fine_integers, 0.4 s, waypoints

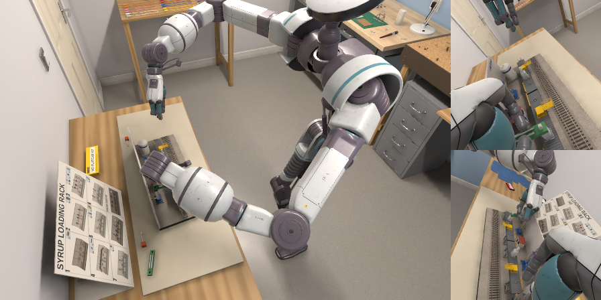R 641 -261 1083, 0 0 -100, 42 91 0, 10, tips 22 36 153, 23 80 155, 8 55 92. L 695 64 995, -4 7 -100, -17 98 7, 2, tips 24 -42 134, 27 -72 135, 8 -55 79. Base. Camera 686 809 1958, -21 -64 -74, -95 31 -1
64072,-26112,108329,6740,30631,-17,1040,2159,3637,15304,2349,7981,15488,847,5454,9238,69508,6436,99455,2595,-30926,-1111,166,2406,-4192,13400,2709,-7249,13508,849,-5546,7877,0,0,0

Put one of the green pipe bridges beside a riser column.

64096,-26102,108315,6740,30633,-18,1025,2157,3605,15297,2349,8019,15489,844,5475,9215,69494,6451,99958,2589,-30922,-1113,14,2506,-4784,13156,2775,-6716,13235,850,-5548,7867,-11,10,-1
